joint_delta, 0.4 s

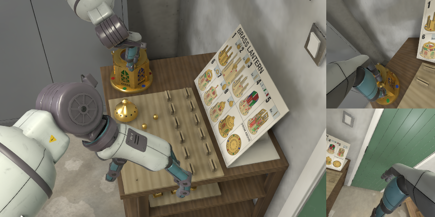R joints 79 97 -54 132 67 -81 64, 492 -489 428, 0 -1 -100, 90 -44 0, 119, tips 21 -14 152, 30 130 154, 6 130 155. L joints 97 37 -108 111 52 -99 138, 637 159 144, 1 -2 -100, -52 -85 1, 11, tips 21 -36 153, 23 -80 155, 9 -54 93. Torso joints 543. Base. Camera 382 -878 1109, 22 62 -75, 95 -32 2

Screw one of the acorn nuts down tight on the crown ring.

R501501501501501500500500t500500500m500500500 L485470521457561437587501t500500500i500501500m500500500 B500500500
